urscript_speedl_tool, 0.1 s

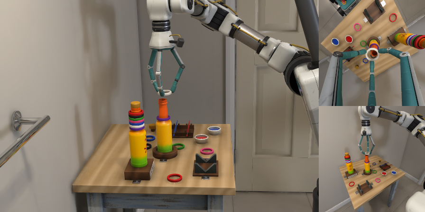R -1 405 1451, 1 100 1, -96 1 -26, 41, tips 0 -26 199, 25 15 199, -22 13 199. Camera 636, -1 30 95, 100 5 0

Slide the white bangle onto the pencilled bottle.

speedl(in_tool([0.003, 0.005, 0.008, 0.00, 0.00, 0.00]), a=5)
rq_move(216)
set_thumb([0.000, 0.000, 0.000])
set_index([0.000, 0.000, 0.000])
set_middle([0.000, 0.000, 0.000])
